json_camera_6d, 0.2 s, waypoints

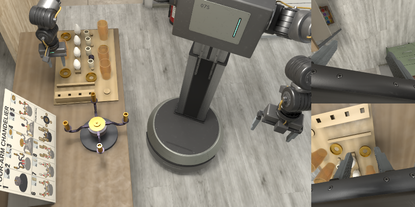R -457 -185 1469, -7 53 85, -98 10 -14, 49. L 387 96 1061, -6 53 85, 94 32 -13, 110. Base. Camera 1369, 6 -53 -85
{"right": {"position": [-0.457, -0.185, 1.469], "rotation": [0.160, 0.842, -0.515, -0.985, 0.100, -0.142], "gripper": 0.049}, "left": {"position": [0.387, 0.096, 1.061], "rotation": [0.339, -0.787, 0.515, 0.938, 0.321, -0.128], "gripper": 0.110}, "base": [0.000, 0.000, 0.000]}

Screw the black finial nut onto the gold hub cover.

{"right": {"position": [-0.438, -0.224, 1.503], "rotation": [0.301, 0.818, -0.490, -0.951, 0.222, -0.214], "gripper": 0.049}, "left": {"position": [0.387, 0.096, 1.061], "rotation": [0.339, -0.787, 0.515, 0.938, 0.321, -0.129], "gripper": 0.110}, "base": [0.000, 0.000, 0.000]}
